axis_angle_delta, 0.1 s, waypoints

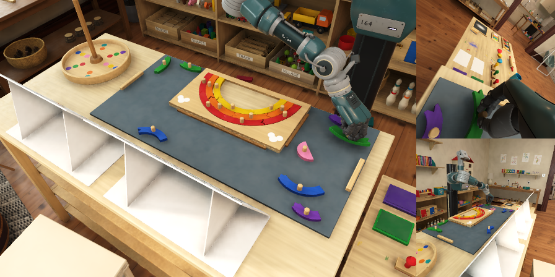R 422 71 56, 0 0 -100, 27 96 0, 5, tips 15 37 125, 24 57 126, 6 58 125, -10 41 63, -21 39 57. Base. Camera 1189 148 780, -54 -42 -73, -56 83 -6

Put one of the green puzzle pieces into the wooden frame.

position: 0.0 -0.8 2.6; rotation: -0.50 0.75 0.44 0.1; gripper: 0.0; thumb: 0.0 0.4 -0.1; index: -0.1 -0.3 -0.1; middle: 0.0 -0.1 -0.1; ring: 0.0 0.0 0.0; little: 0.0 0.0 0.0
base: 0.0 0.0 0.1
